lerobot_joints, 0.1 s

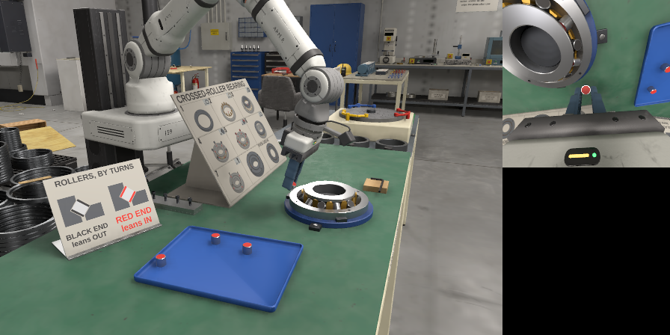R joints 9 54 83 -5 59 -12, 617 -105 84, -28 -4 -96, 12 -99 0, 17. Torso joints 603. Base. Camera 1012 -834 389, -54 78 -31, 83 56 -1
{"j1.pos": 8.9, "j2.pos": 53.5, "j3.pos": 83.0, "j4.pos": -5.3, "j5.pos": 59.1, "j6.pos": -12.2, "grip.pos": 16, "t1.pos": 603.0, "forward.pos": 0.0, "left.pos": 0.0, "turn_left.pos": 0.0}

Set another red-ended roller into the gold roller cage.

{"j1.pos": 3.9, "j2.pos": 55.8, "j3.pos": 79.8, "j4.pos": -5.9, "j5.pos": 68.6, "j6.pos": -9.8, "grip.pos": 12, "t1.pos": 603.0, "forward.pos": 0.0, "left.pos": 0.0, "turn_left.pos": 0.0}
